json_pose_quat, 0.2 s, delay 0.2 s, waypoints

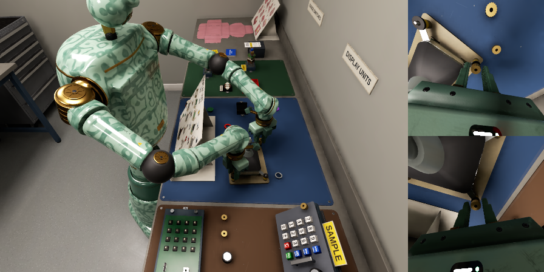R 498 -94 61, 0 -1 -100, 76 -65 0, 28. L 571 107 62, 0 0 -100, 71 70 0, 28. Base. Camera 597 -643 848, -25 65 -71, 95 31 -5
{"right": {"position": [0.498, -0.094, 0.061], "rotation": [0.003, 0.908, 0.420, -0.002], "gripper": 0.028}, "left": {"position": [0.571, 0.107, 0.062], "rotation": [0.000, -0.385, -0.923, 0.001], "gripper": 0.028}, "base": [0.000, 0.000, 0.000]}

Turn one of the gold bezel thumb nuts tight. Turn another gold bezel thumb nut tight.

{"right": {"rotation": [0.003, 0.837, 0.547, -0.002]}, "left": {"position": [0.571, 0.107, 0.061], "rotation": [0.000, -0.253, -0.967, 0.002]}, "base": [0.000, 0.000, -0.001]}
